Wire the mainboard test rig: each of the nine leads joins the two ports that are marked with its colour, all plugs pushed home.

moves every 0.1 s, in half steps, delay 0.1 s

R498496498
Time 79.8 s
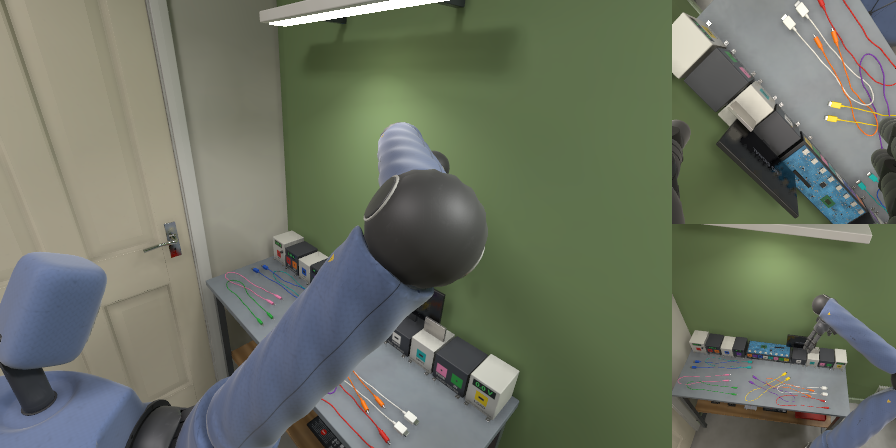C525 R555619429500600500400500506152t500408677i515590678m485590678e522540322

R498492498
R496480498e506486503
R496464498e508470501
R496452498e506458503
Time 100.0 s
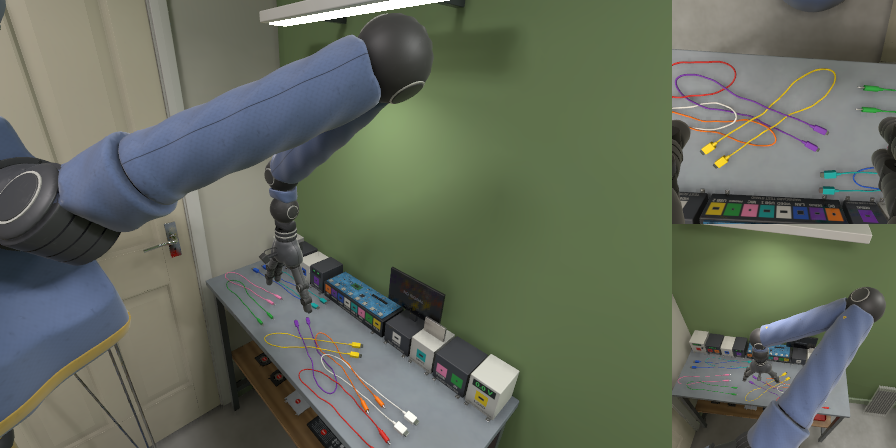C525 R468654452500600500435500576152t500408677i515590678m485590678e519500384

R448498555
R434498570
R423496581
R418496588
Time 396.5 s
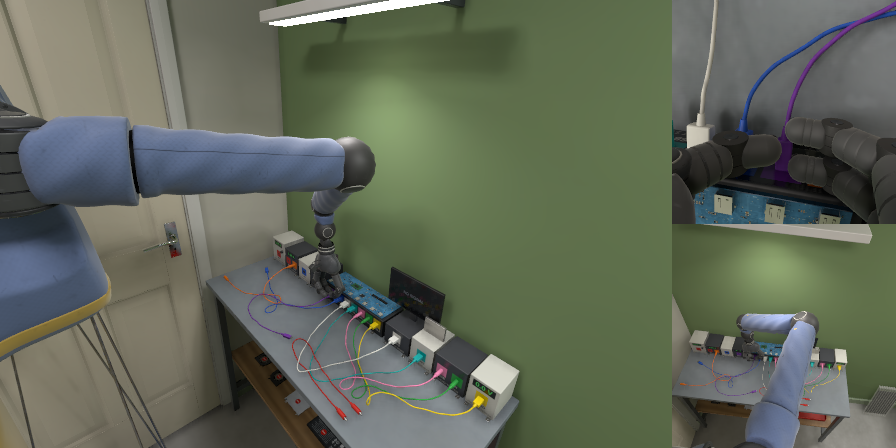C525 R497697505507599489432513572004t500486659i515510663m485514661e506551426

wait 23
R502496504
R498496502500502500500t500517489i500483489m500485492
R498496500t500506497i500494497m500494498
Rt500499500i500501500m500501500
Rt500498500i500502500m500502500
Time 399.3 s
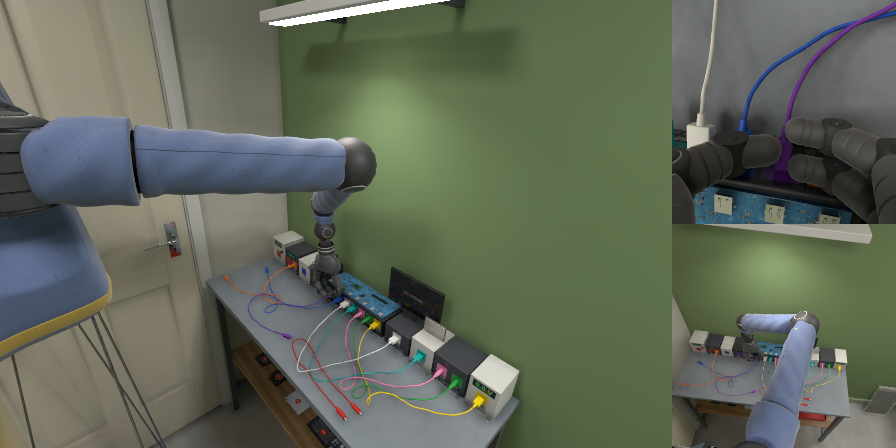C525 R497697505507599489432513572004t500486659i515510663m485514661e507550426

Rt500496500i500504500m500504500
Rt500495500i500505500m500505500
Rt500496500i500508498m500507500
Ri500505498
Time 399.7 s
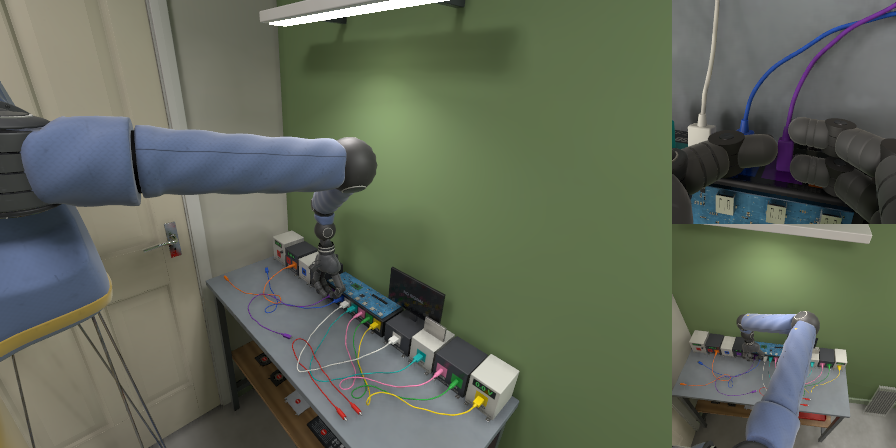C525 R497697505507599489432513572010t500483659i515514663m485516660e507551426

Ri500503498m500506500
hold
R496494502i500500499
R490478499m500502500
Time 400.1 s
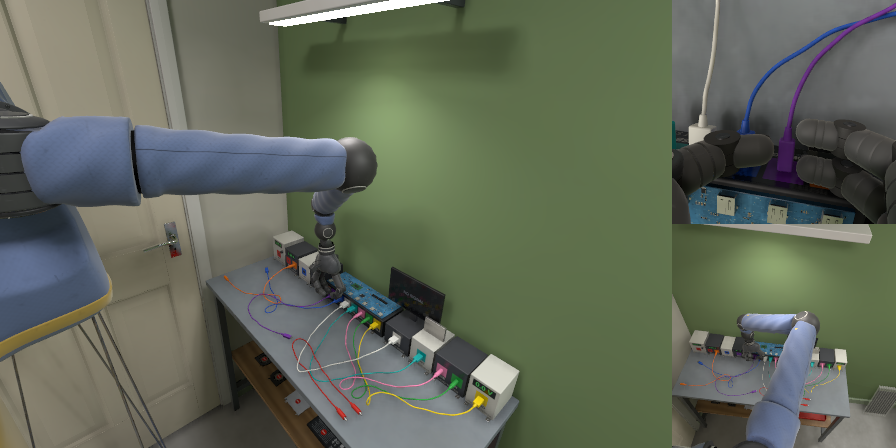C525 R497697505507599489432513572017t500481659i515518661m485521660e507551426

R481460492502502500500e510476485
R463456468508510503500m500498500e527478453
R450464443509522507500m500495500e538490424
R452474435507534507500e534506421
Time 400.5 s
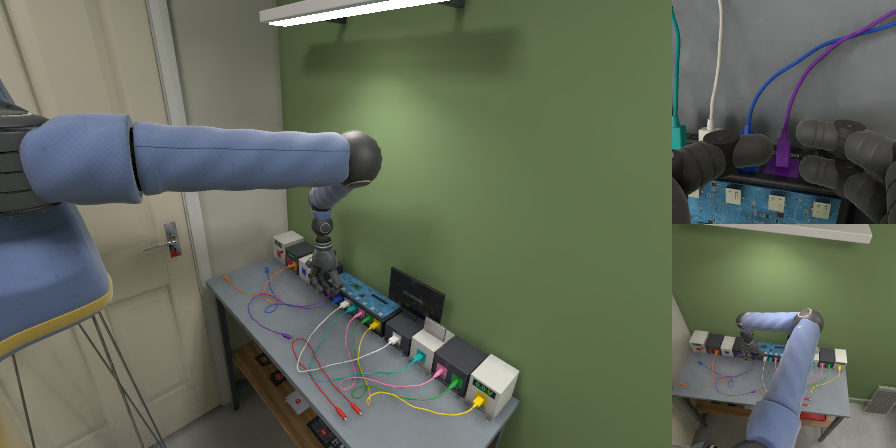C525 R493691502506599492435510575018t500480659i515518660m485523660e510546421

R462478444506546503500t500498500i500502500m500499500e525510436
R465484448504552502500e520514444
R465486450502552502500e517514448
R469486451500552502500e515512451
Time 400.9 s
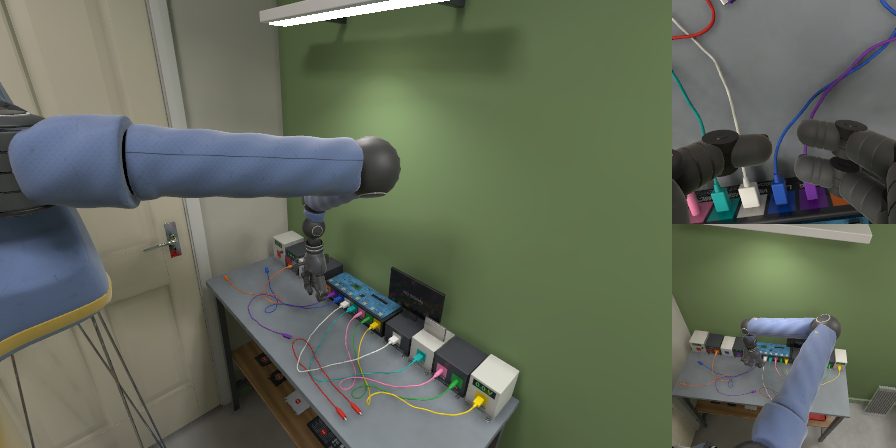C525 R485687490502600496461504592018t500479659i515519660m485520660e516547406

R469484451502552502500
R469484451502552500500
R469484449502552500500
R469486451502550500500
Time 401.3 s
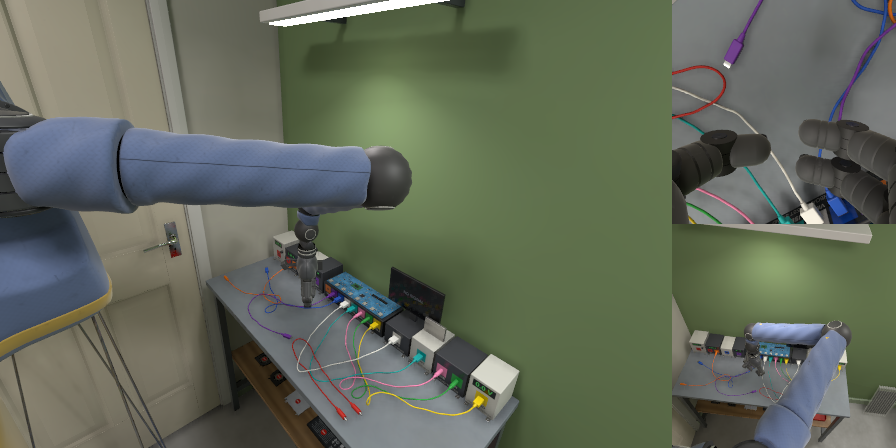C525 R478684479500600498500502600019t500478659i515520660m485520660e520549394

R469486451500550500500e508508459
R467484452500552500500e508502461
R467484452502552500500e509502455
R469486453502550500500
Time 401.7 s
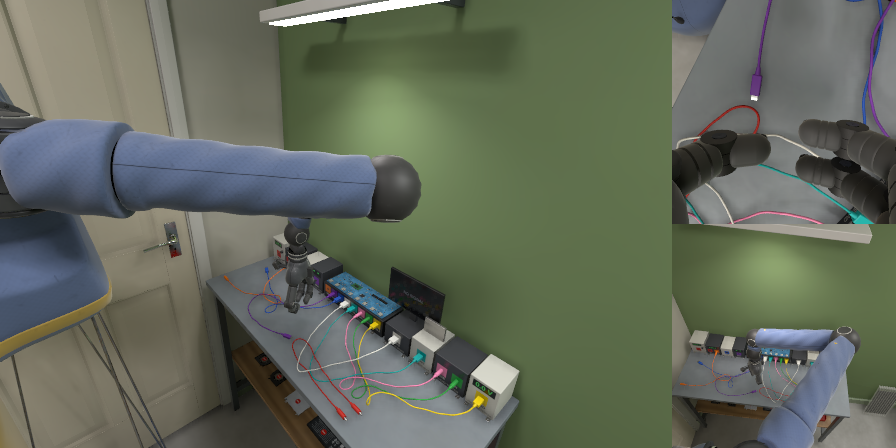C525 R472681468500600499538501593019t500478659i515520660m485520660e522551385

R472488455500546500500
R477490465500536500500
R482492476500526500500
R489494489
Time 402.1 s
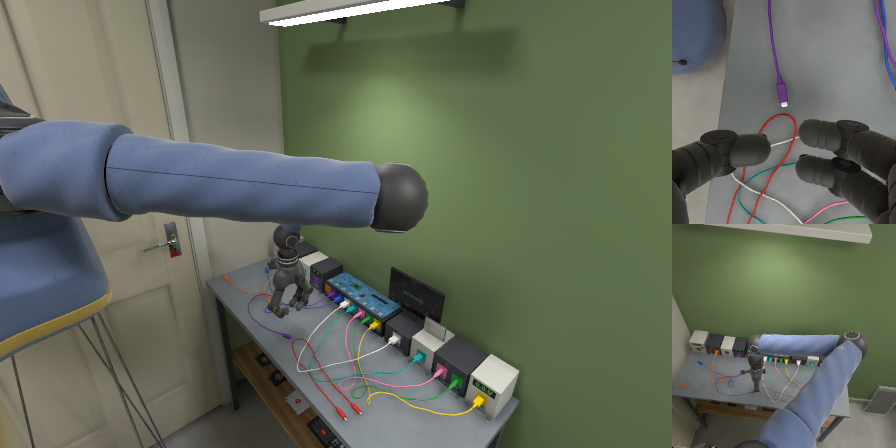C525 R466679459500600501566499575019t500478659i515520660m485520660e523552377

hold
hold
hold
R494514503500494500500
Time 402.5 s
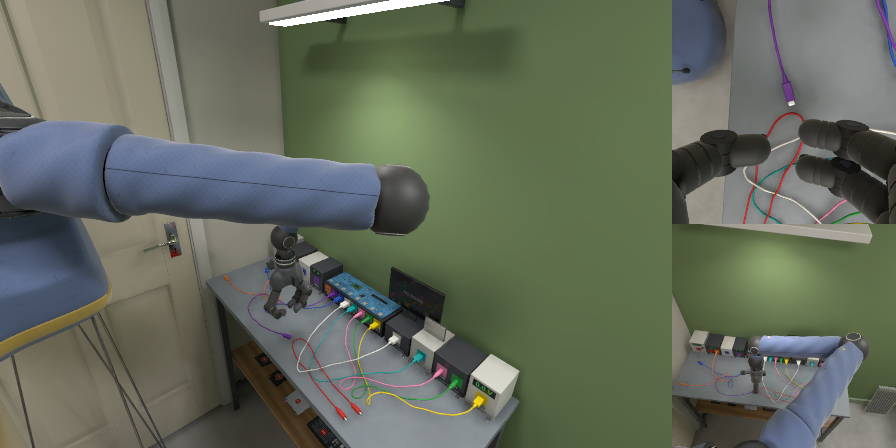C525 R465678458500600501570500571019t500478659i515520660m485520660e523552376

R489534509500486500500
R484554514498480500500e493528527
R482564516498476498500e491534533
R480570518500474498500e487542533
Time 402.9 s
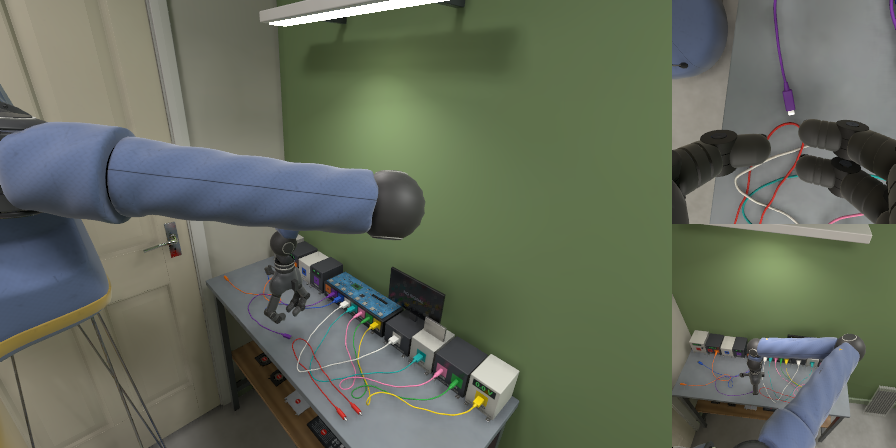C525 R464686459500600500563500577019t500478659i515520660m485520660e522556380

R482568516500474500500e487542525
R485562512500478500500e490536519
R487552507502484500500e489534513
R491538505e494524503
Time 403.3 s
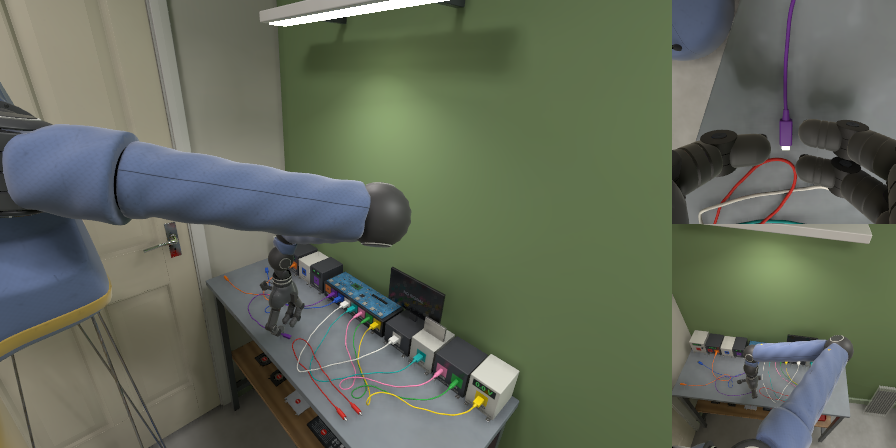C525 R461701463500600499548501588019t500478659i515520660m485520660e519564388

R496530502
R496522500
R498514500
R500506500
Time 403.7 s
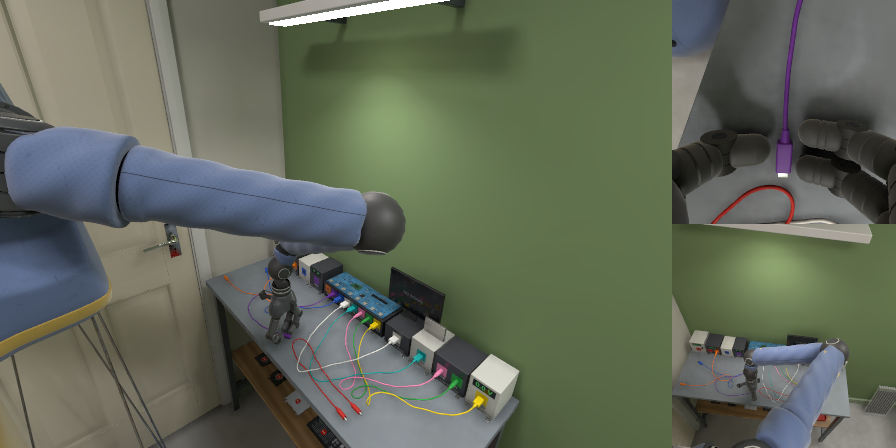C525 R460709463500600500545500589019t500478659i515520660m485520660e517569389

hold
Ri500501500
Rt500504500i500496500m500496500
Rt500505500
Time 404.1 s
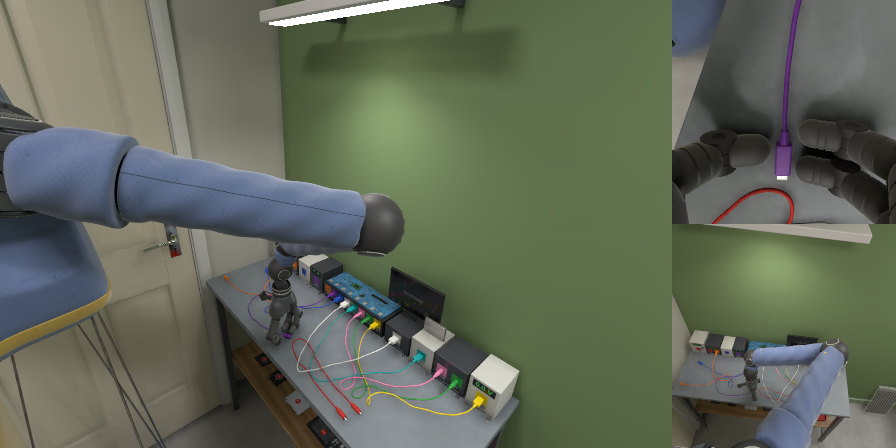C525 R460709464500600500545500589019t500478658i515520660m485520660e517569389

Ri500496500m500496500
Rt500503501i500496501m500496501
Rt500503501i500496501m500496501
Rt500499501i500496501m500499501
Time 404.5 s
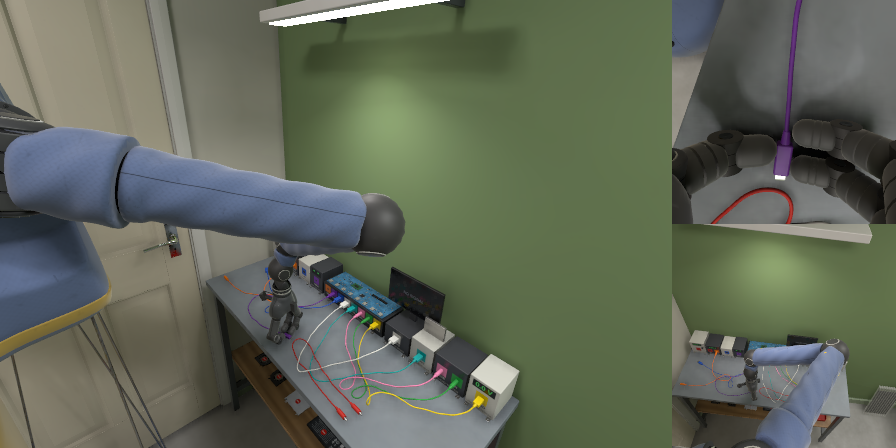C525 R460709464500600500545500589009t500483658i515515660m485515660e517569389

R496502498t500498500i500495500m500501500
Rt500499500i500499500m500499500
Rt500508496i500495497m500494497
Rt500515491i500490494m500488494
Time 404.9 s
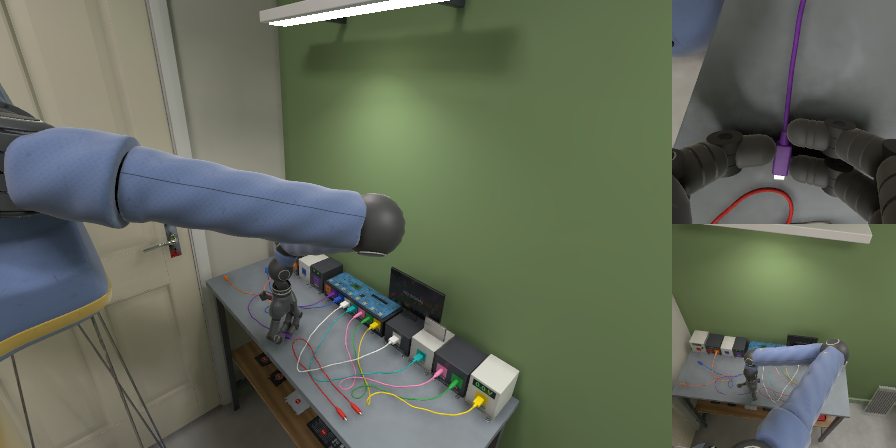C525 R460709464500600500545500589008t500483658i515511660m485515660e517569389

Rt500520487i500486491m500484491
Rt500519488i500485491m500483491
hold
Ri500485492
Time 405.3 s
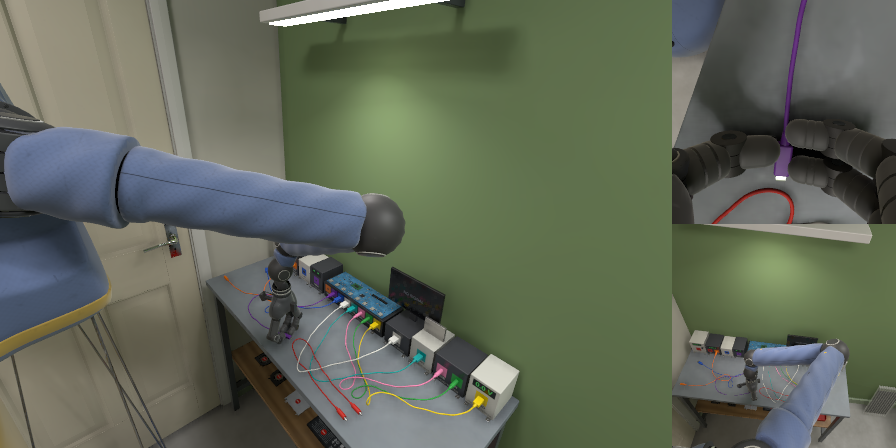C525 R460709464500600500545500589004t500486657i515510658m485514659e517570389

Rt500519488
hold
hold
R498490500
R498480500
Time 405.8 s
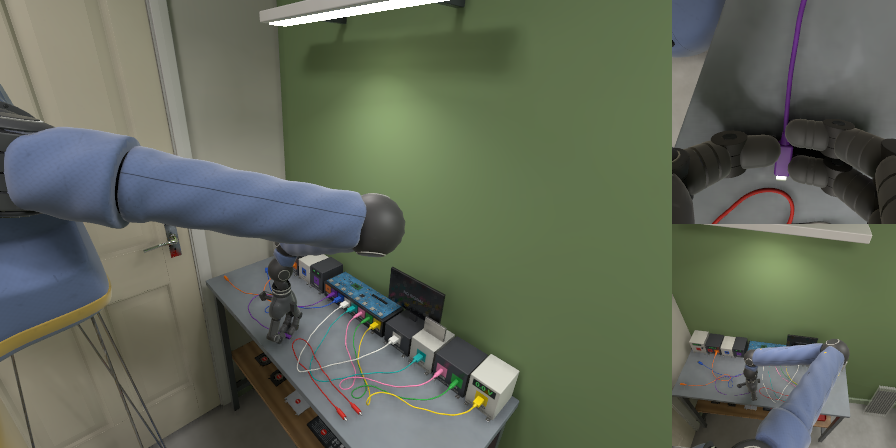C525 R460709463500600500545500589004t500486658i515510659m485514659e517570389

R498470500500498500500
R496460500500492500500
R496442500500484500500e508462499
R498428502498476498500e510452503
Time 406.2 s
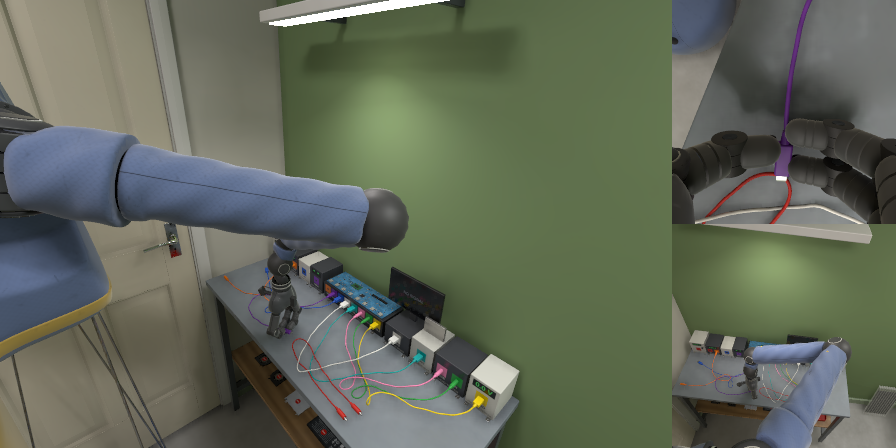C525 R460702463500600500541500591004t500486658i515510659m485514659e518567388

R499422510498466498500e509446507
R500426524500460500500e505452513
R503444547500456502500e499460528
R505466567500452502500e491470549
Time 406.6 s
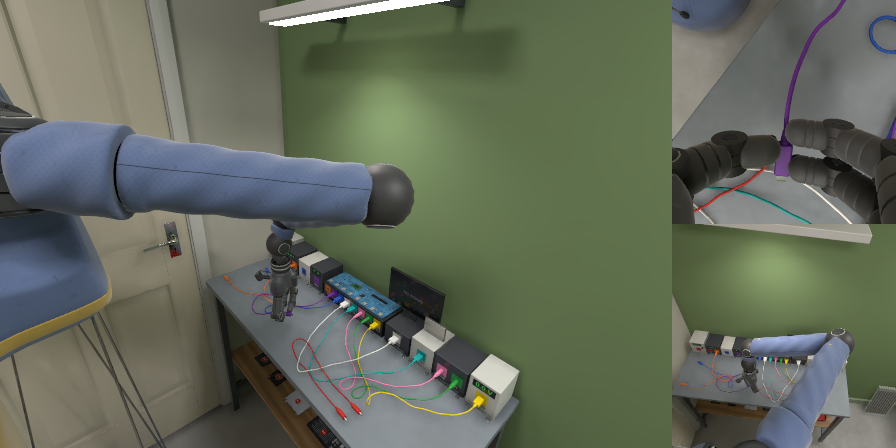C525 R460687467500600501516499599004t500486658i515510660m485514659e520555390

R509484583500450500500
R509498591500450500500
R510502594500450500500
R510502594502450500500e475494570
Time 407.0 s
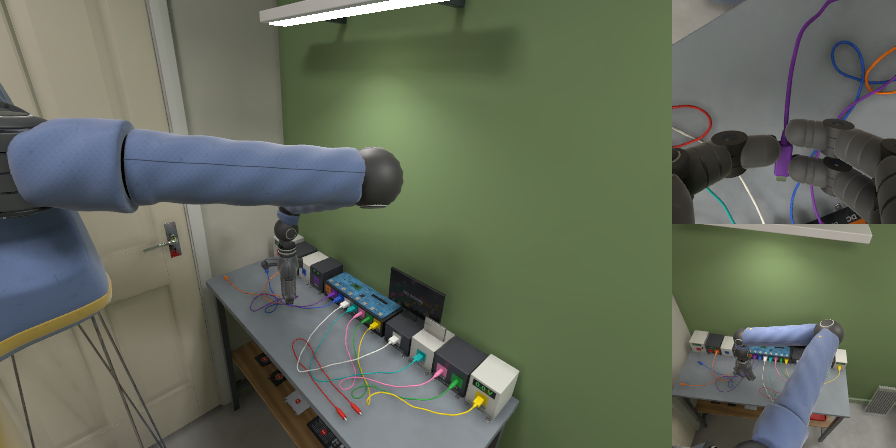C525 R463685486499600500478500598004t500486658i515510660m485514659e517551403

R510502594502450500500e472486572
R513504592502452500500
R513510588502454500500
R516516580502460500500
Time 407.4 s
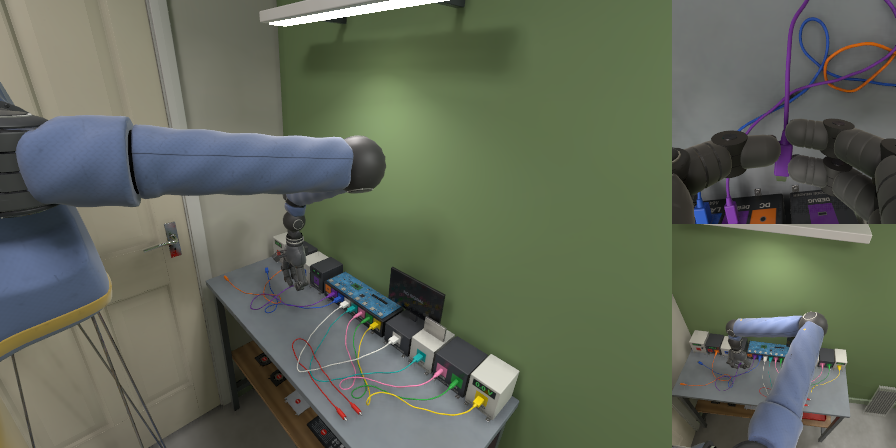C525 R466686506498600500444499583004t500486658i515510660m485514659e511548419

R517526564502472500500
R517534546502484500500
R519542530502492498500e479524532
R520542520
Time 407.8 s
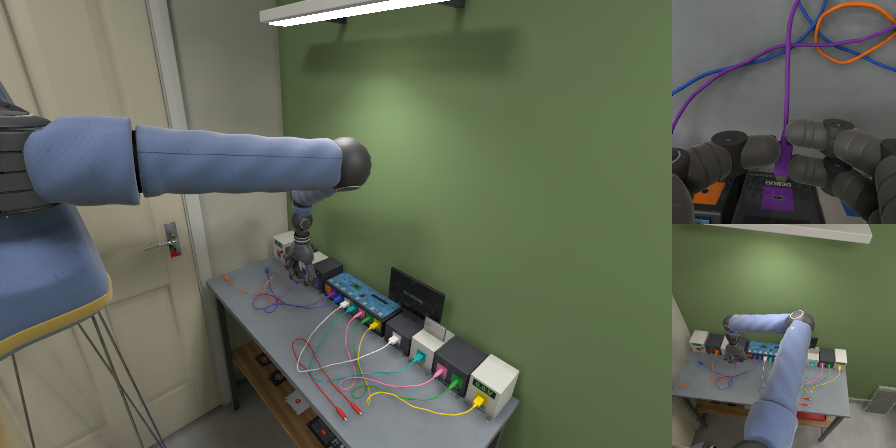C525 R470693519497600499430498571004t500486658i515510660m485514659e504551430

R518528516
R517512514
hold
R500498502
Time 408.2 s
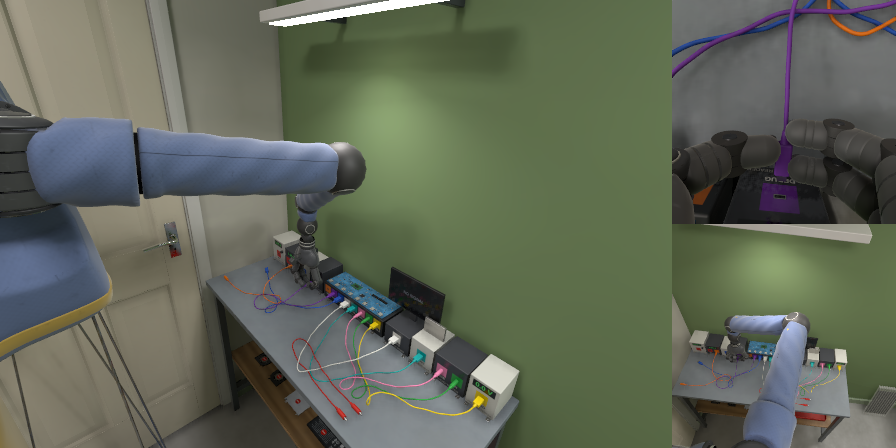C525 R475699522497600500429498571004t500486658i515510660m485514659e502555433

hold
hold
R502498504498498502500
R505498509496498504500
R507498511496498504500
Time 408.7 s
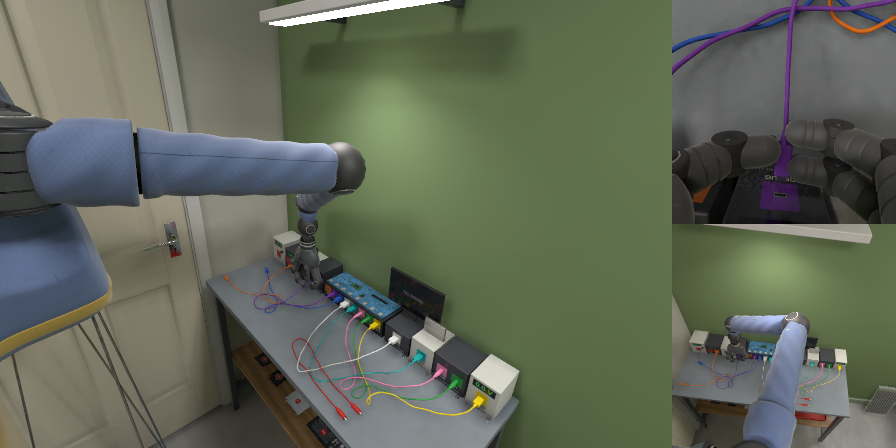C525 R475699523497600500429498570004t500486658i515510660m485514659e501555434

R507498509498498504500
R507498507
R508498505
R507498507
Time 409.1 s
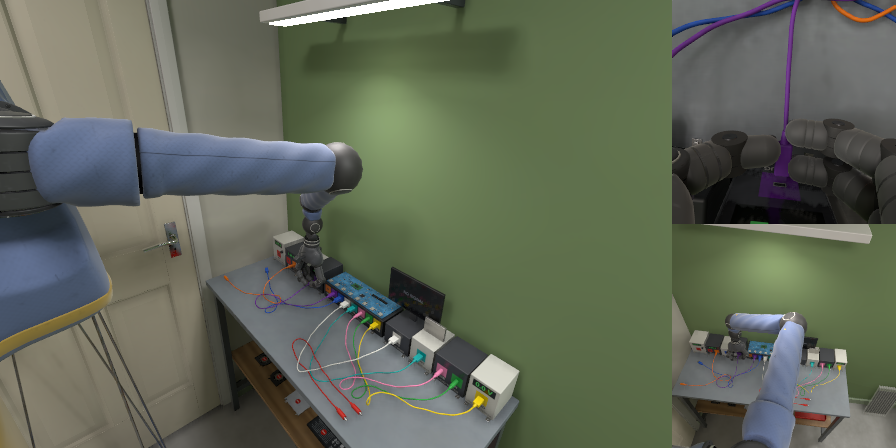C525 R477699525494600497428498570004t500486658i515510660m485514659e500555436

R505498507t500520487i500484490m500481491
R503498506
hold
hold
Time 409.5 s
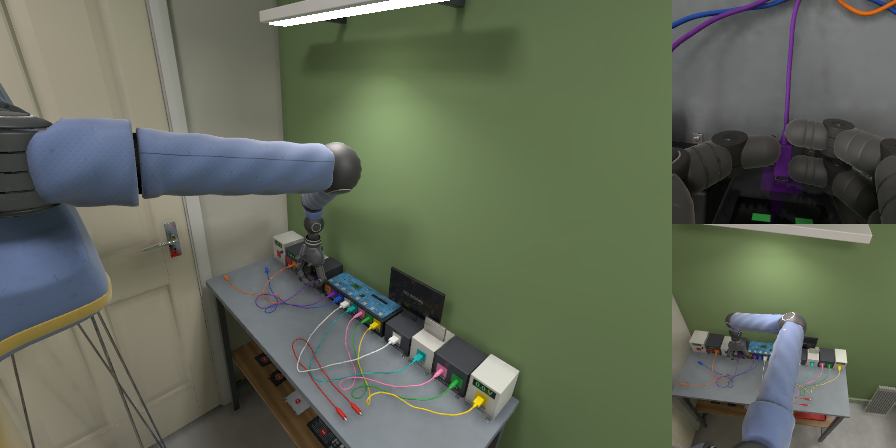C525 R478699526494600497428498569004t500486658i515510660m485514660e499556436

R504498504
R505498507498502502500
R507496509496504504500
R509496511496504504500
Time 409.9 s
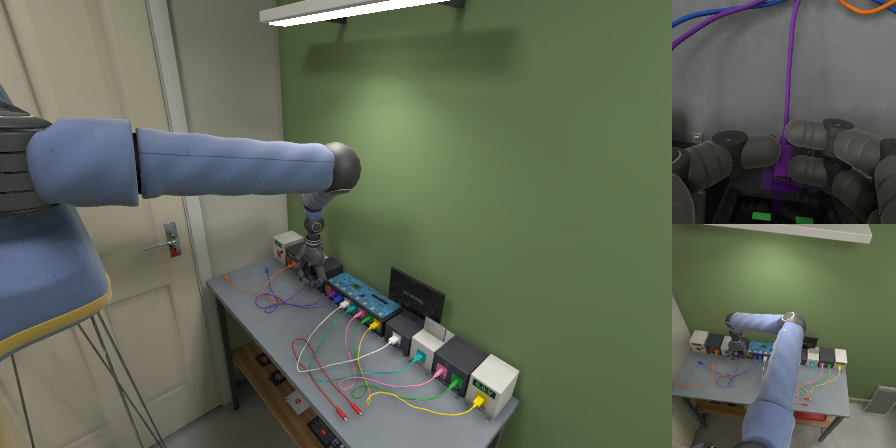C525 R478699526494600497428498570004t500486658i515510660m485514660e499556437

R507498511498504504500
R509498509498504502500
R509498509
hold
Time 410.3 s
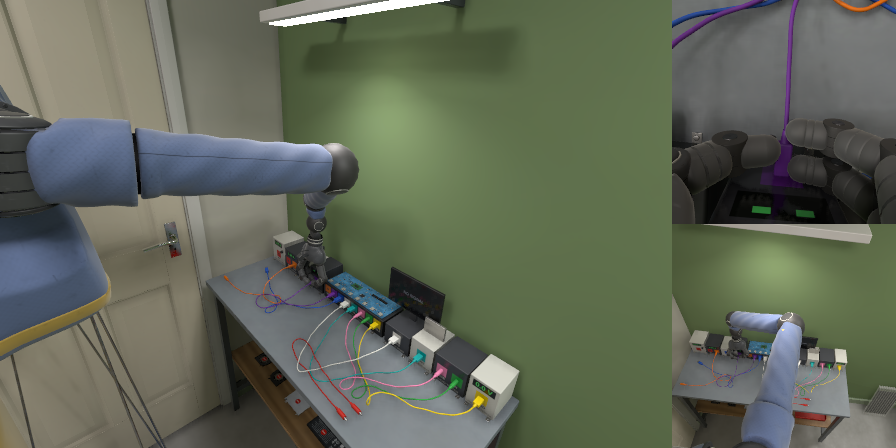C525 R479699526492600495430497571004t500486658i515510660m485514660e498556438

hold
R504498504
R500498500500500500500t500516490i500487492m500486493
R498498500t500506497i500495498m500495498
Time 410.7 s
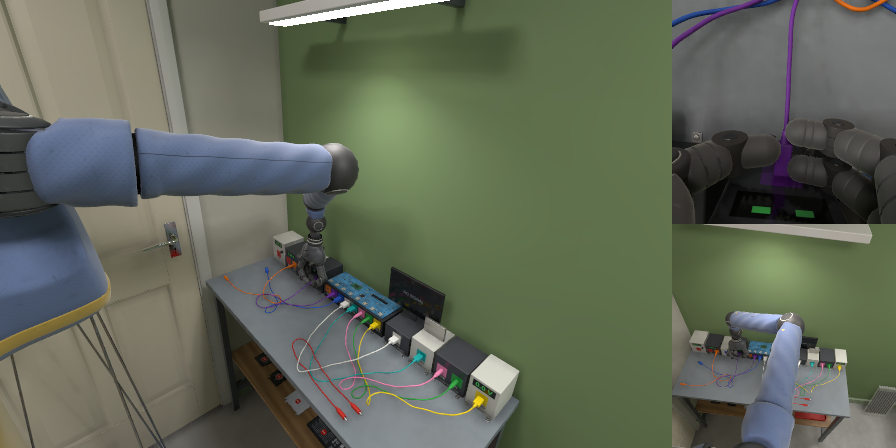C525 R479699526492600496430497571004t500486659i515510660m485514660e498556438

Rt500499500i500501500m500501500
Rt500498500i500502500m500502500
Rt500496500i500504500m500503500
Rt500496500i500505500m500504500
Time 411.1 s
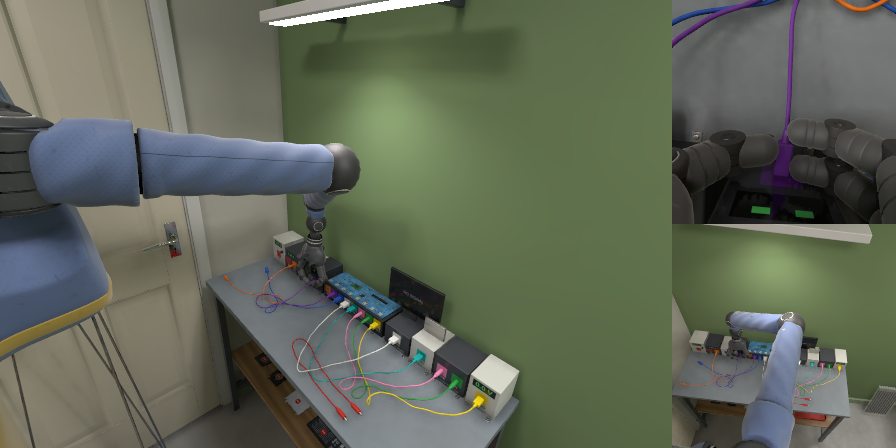C525 R479699526492600496429497571008t500483659i515512661m485516660e499556437

hold
Rm500503500
R496492502m500503500
R492476497
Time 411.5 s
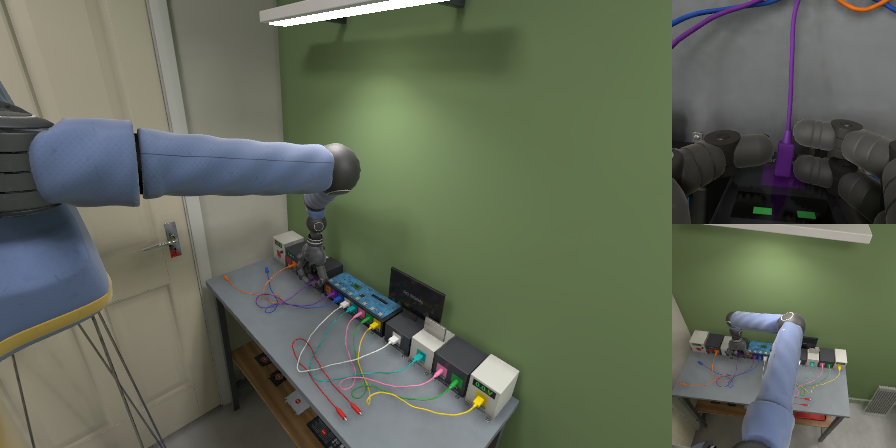C525 R479699526492600496429497571015t500481659i515516661m485519660e499556437

R485462492500500498500
R459456484501494494500i500502500m500499500e506470497
R433460485503486492500t500496500i500505500m500501500e499468508
R420474518503470494500t500497500e474478541
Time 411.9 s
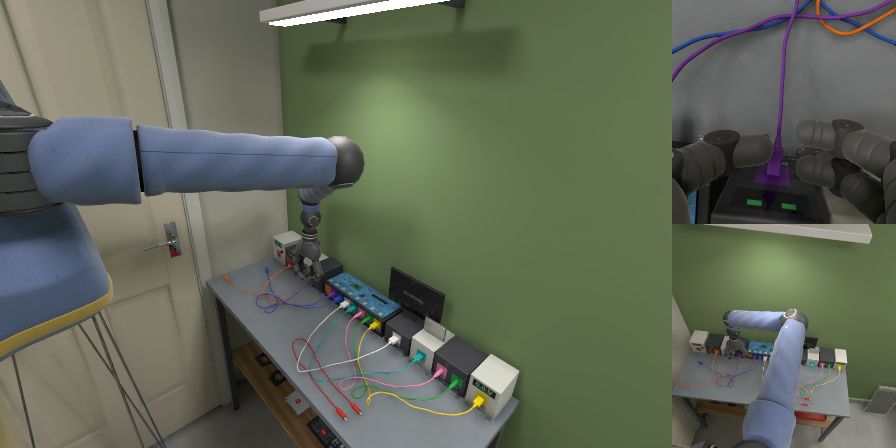C525 R473691524495600497427499568016t500480659i515517661m485520660e501552436

R418490554502456496500i500503499e448490573
R418496576500450498500
R422498578500450498500
R422498574502450498500
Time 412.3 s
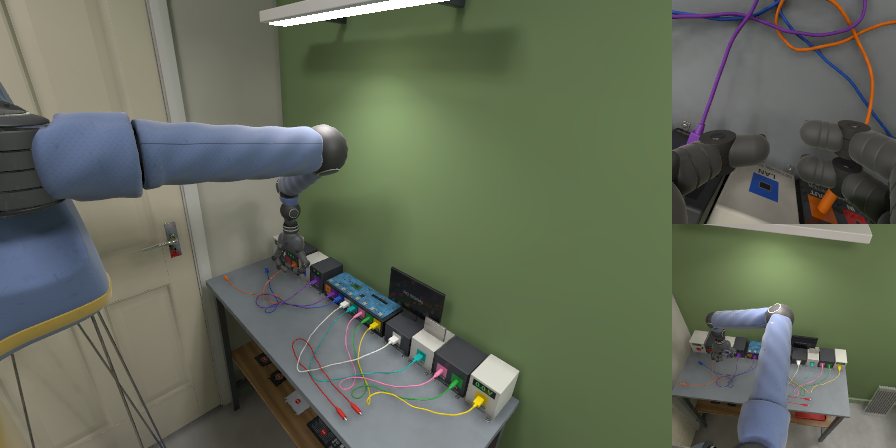C525 R456689536498600497409500542021t500477659i515521660m485521660e492547449

R422496572504448500500e426496577
R422496572504448500500e420492576
R422498572502450498500e412496573
R426498571502454498500e413498565
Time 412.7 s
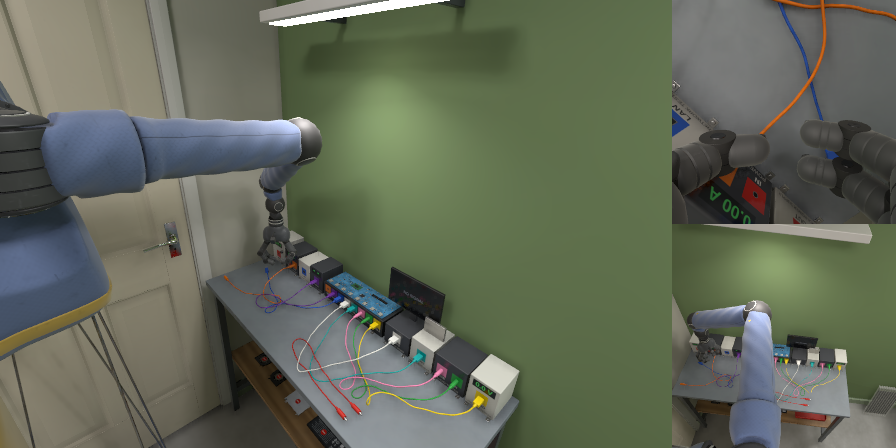C525 R440690552499600498400499504021t500477659i515521660m485521660e475546465

R433498567504456498500
R446498551504464500500
R462496534502476500500
R480496516502488500500
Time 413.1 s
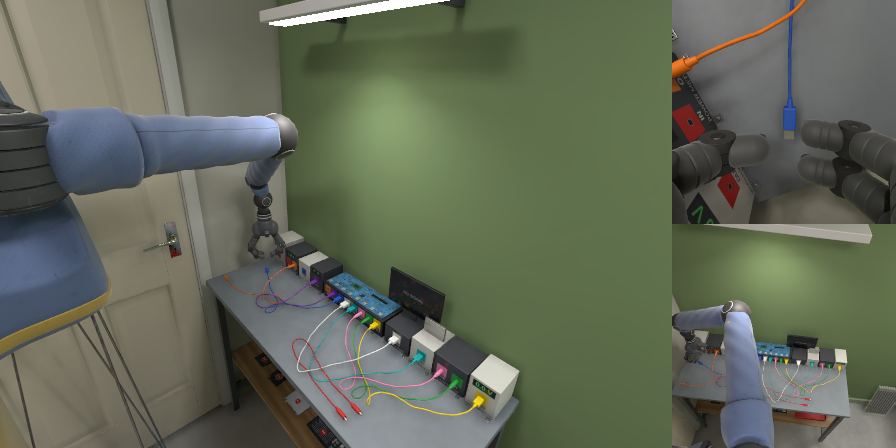C525 R427690565500600499403500474021t500477659i515521660m485521660e459545477

hold
hold
hold
R498498500
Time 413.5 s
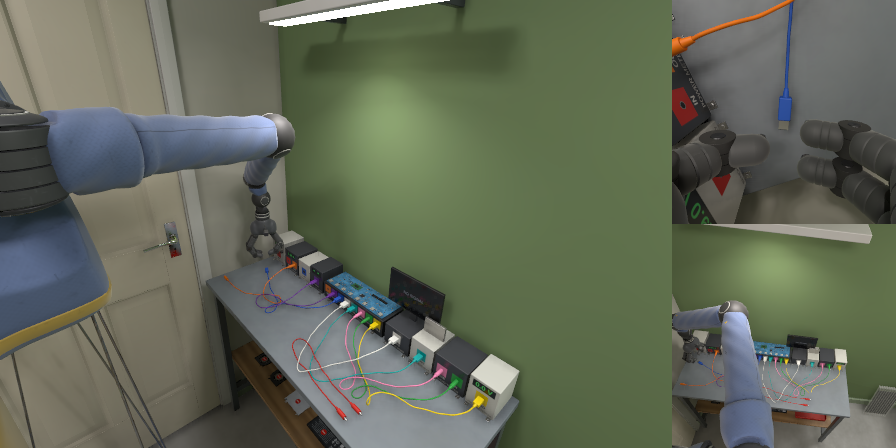C525 R425689567500600500404500471021t500477659i515521660m485521660e456545479

R498510496
R501532486500502498500
R504552478
R506562477
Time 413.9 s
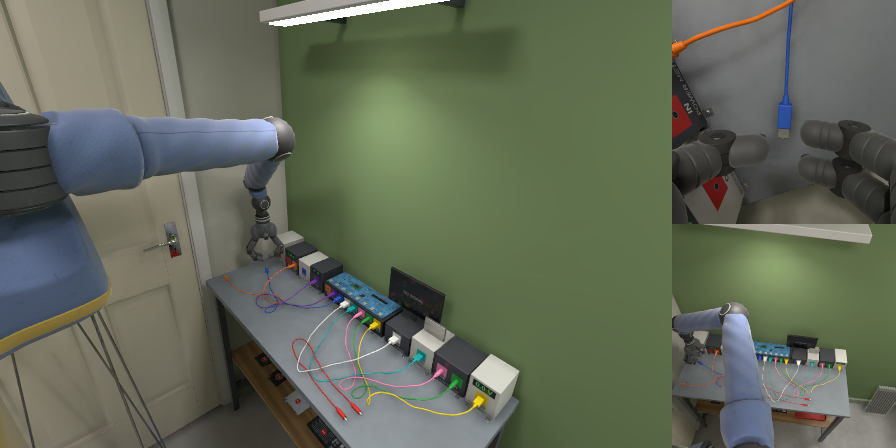C525 R426694565500600500404500472021t500477659i515521660m485521660e456547479

R504562478
R501550488
R498536496e486532503
R498524500e486520503
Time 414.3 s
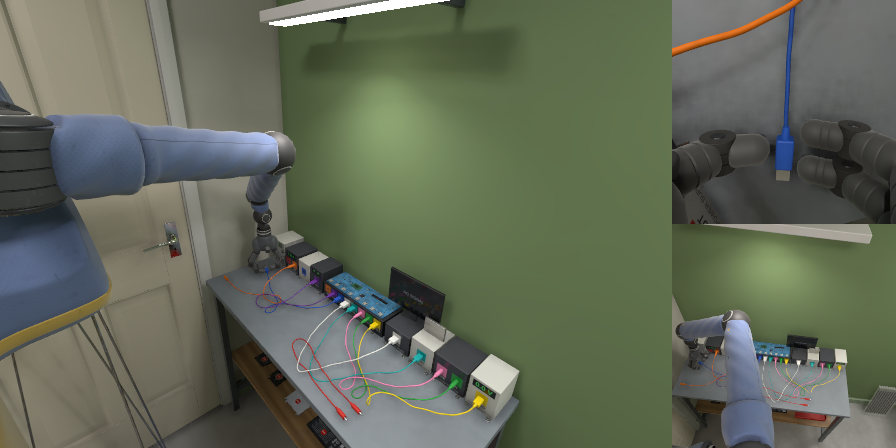C525 R427707562500600500404500472021t500477659i515521660m485521660e457556477

R496514498500502500500e487516505
hold
R496504500500500500500t500505500i500496500m500496500
hold
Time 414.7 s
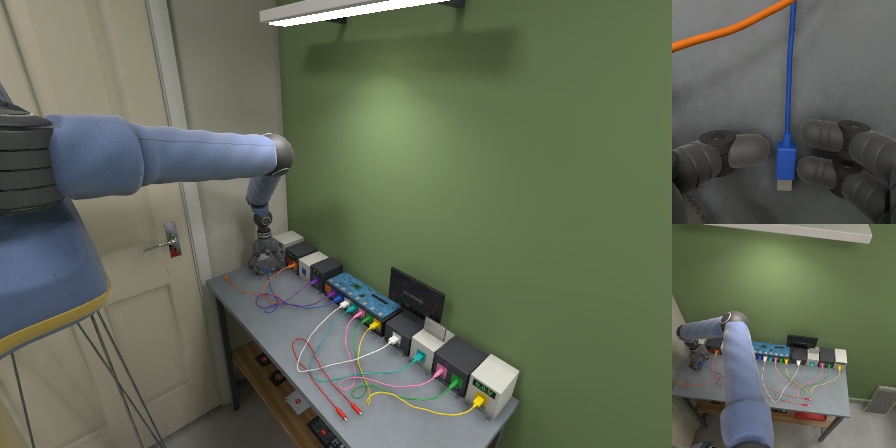C525 R427709562500600500404500473021t500478658i515521659m485521660e455558478

Ri500496501m500496501
Rt500503501i500496501m500496501
Ri500496501m500496501
R498504498t500498501i500496501m500501501
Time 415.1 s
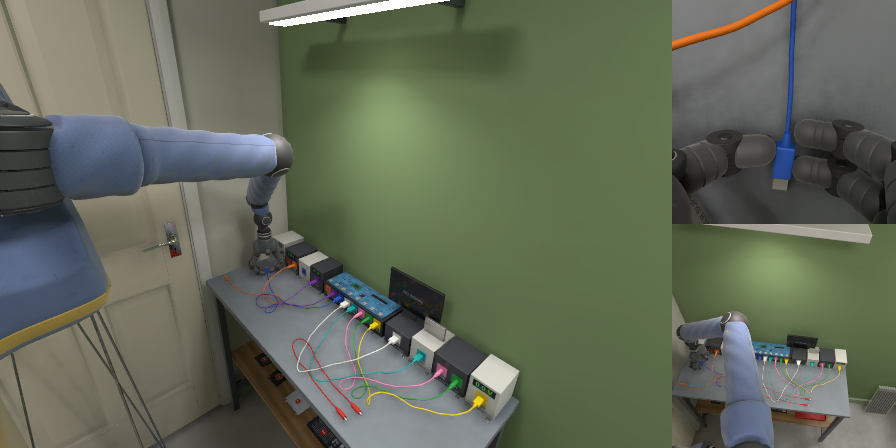C525 R427709562500600500404500472011t500483658i515516660m485517660e455558478

Ri500495500
Ri500495500
Rt500503499i500499499m500498499
Rt500511494i500494496m500491496
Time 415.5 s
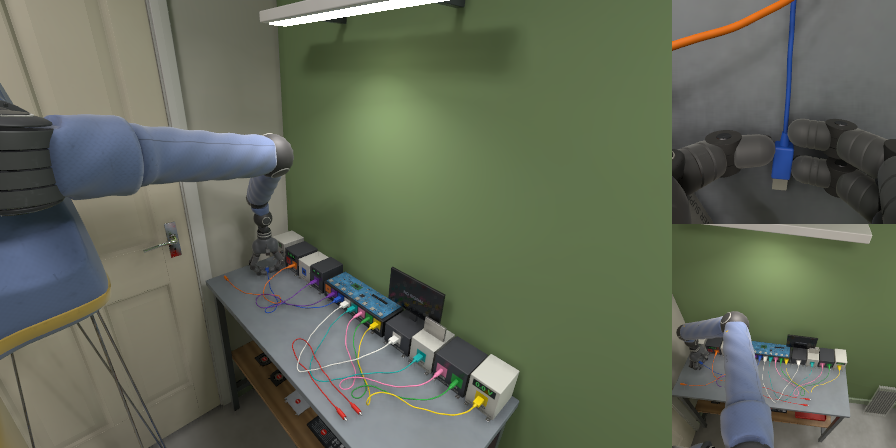C525 R427709562500600500404500473010t500482658i515512659m485517659e455558478

Rt500518490i500489493m500485493
Rt500519489i500485492m500484492
hold
Rm500483492
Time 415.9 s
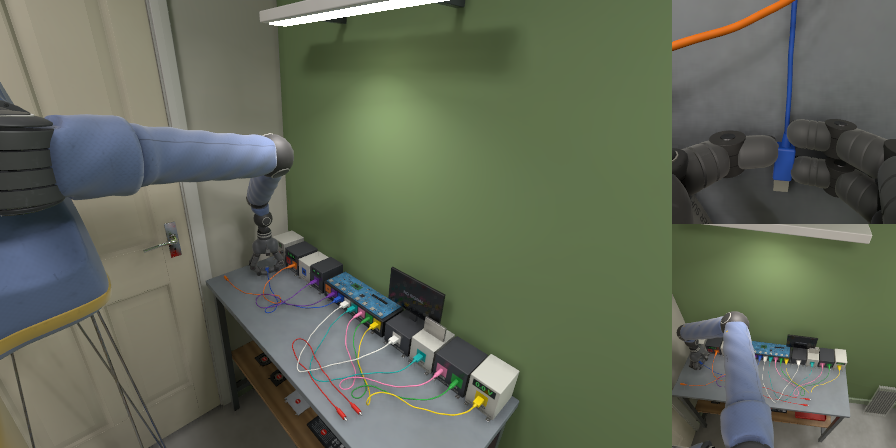C525 R427709562500600500404500472006t500485657i515511658m485516658e455558478

hold
Ri500485492
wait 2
R496492498
R496480498
R496466500500504500500t500519488
R494454497500510500500
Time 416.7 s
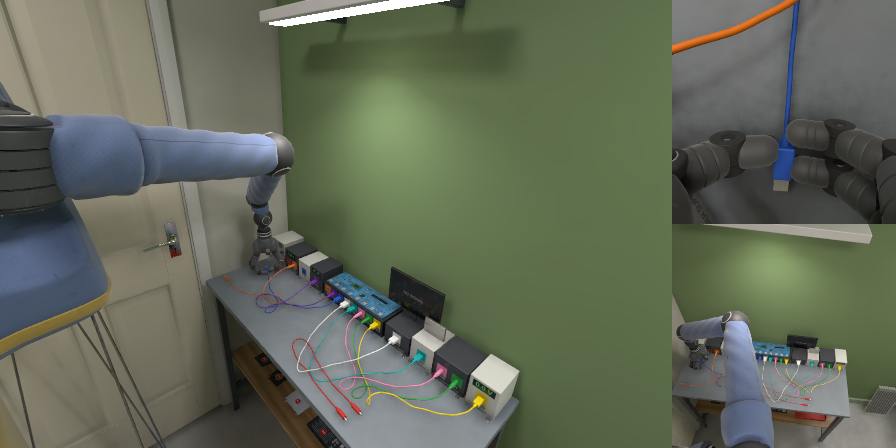C525 R427708561500600500404500472006t500485657i515511659m485515659e456557477

R493438493500520500500
R491424489500530500500
R502426476498540500500e534470483
R518440464498548500500e545478472
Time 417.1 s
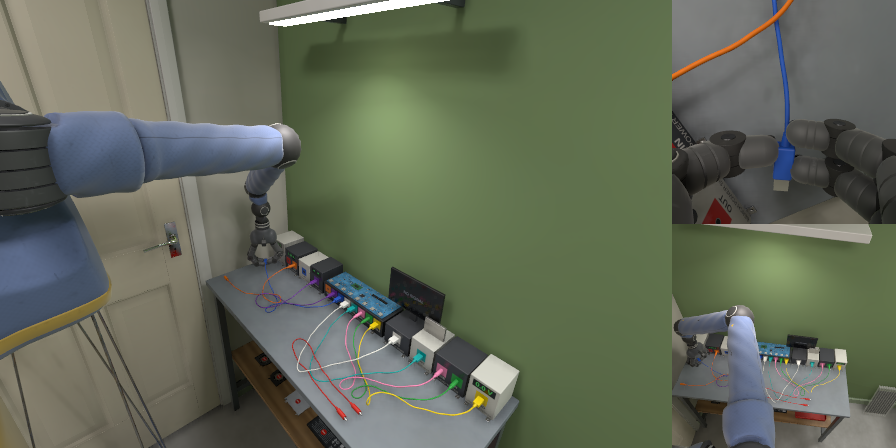C525 R426695560500600501401500487006t500485658i515511659m485515659e462550475

R533462453498552500500e554494459
R546482444498554502500e561508450
R557496440498554502500e564520444
R559504436498554502500e562522442
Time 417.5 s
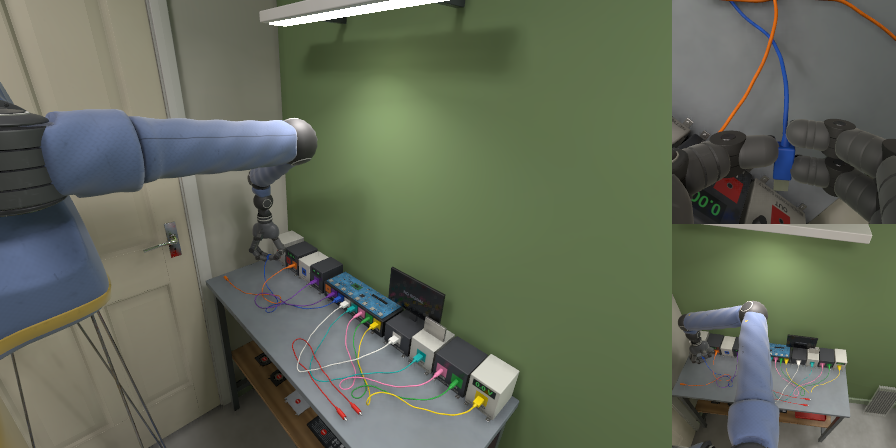C525 R433686551500600500403500525006t500485658i515511659m485515659e474547466

R559508436498552502500
R561510440498550502500
R559522454498544502500
R553532473498534500500
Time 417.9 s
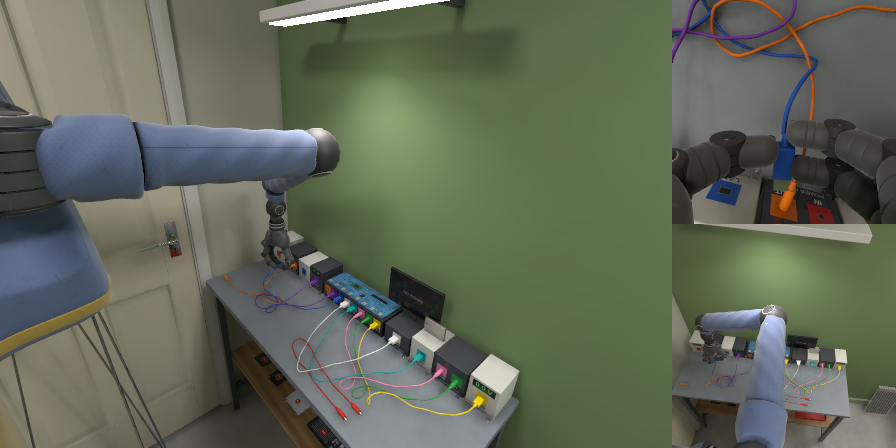C525 R448689536498600499423499564006t500485658i515511659m485515659e491553449

R541540496498518500500
R529540515498506500500
R520530518e482518514
R516514516e487508513
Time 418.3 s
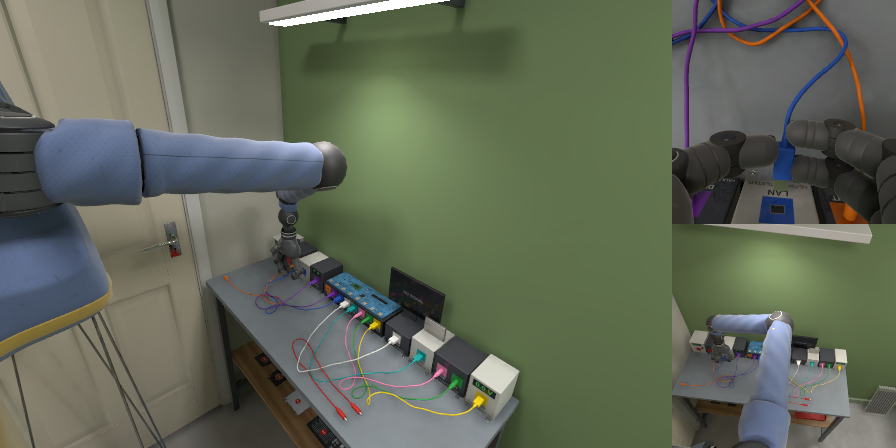C525 R456697535498600498431500573006t500485658i515511659m485515659e491558448

R511502509502500498500e493504507
R502498502
hold
hold
